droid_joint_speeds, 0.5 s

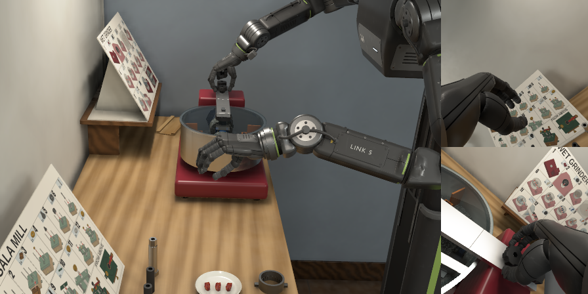R joints 11 79 -38 110 41 -43 50, 450 -402 246, -3 -1 -100, 100 -9 -3, 31, tips 11 19 104, 21 63 105, 4 62 104, -8 33 49, -18 34 44. L joints -14 39 -1 121 3 -34 36, 500 310 304, 58 0 -82, -82 0 -58, 22, tips 12 -22 104, 18 -57 106, 3 -57 106, -11 -58 102, -23 -59 92. Torso joints 926. Base. Camera 528 1307 795, -4 -91 -40, -100 3 5

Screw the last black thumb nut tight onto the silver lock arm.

[0.25, -0.23, 0.05, -0.63, 1.92, -0.49, -3.16, 0.57, 0.002, -0.005, 0.002, -0.002, -0.002, 0.002, 0.001, 0.001, 0.002, 0.000, 0.002, 0.008, -0.001, -0.003, 0.008, 0.00, 0.00, 0.00, 0.00, 0.00, 0.00, 0.00, 0.72, 0.000, 0.000, 0.000, 0.000, 0.000, 0.000, 0.000, 0.000, 0.000, 0.000, 0.000, 0.000, 0.000, 0.000, 0.000, 0.000, 0.000, 0.000, 0.000]
